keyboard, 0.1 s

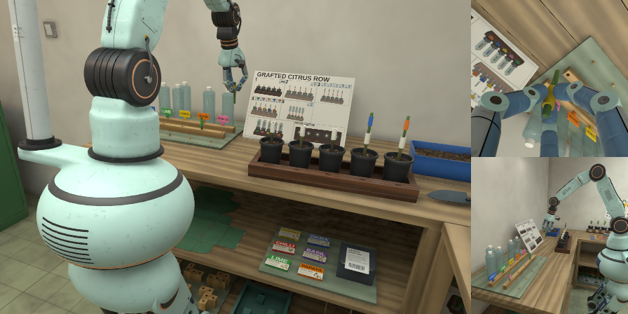R 3 232 1201, 14 97 22, -99 11 13, 8, tips 0 -11 146, 11 6 146, -11 6 146. Base. Camera 474, 1 39 92, 100 -2 0

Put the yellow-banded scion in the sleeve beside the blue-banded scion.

> d19 r4 s13 e2 x8
